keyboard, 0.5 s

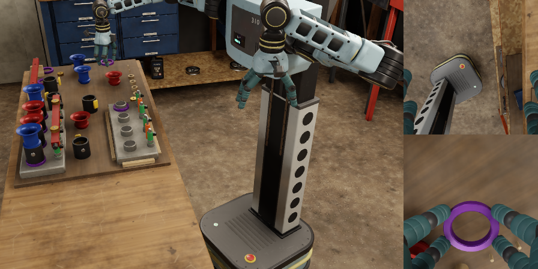R -406 776 1796, -1 100 0, 29 0 96, 38, tips 19 -27 130, 19 27 131, -19 30 131, -19 -29 131. L 165 531 990, 0 100 0, -100 0 -9, 112, tips 19 66 131, 19 -66 131, -19 -66 131, -19 66 131. Base. Camera 1702, 0 54 84, 100 -1 0

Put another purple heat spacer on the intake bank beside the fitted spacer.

R> d36 r17 s119 q2 x15 thumb 0 -3 1 index 0 4 2 middle 0 5 2 ring 0 -6 2
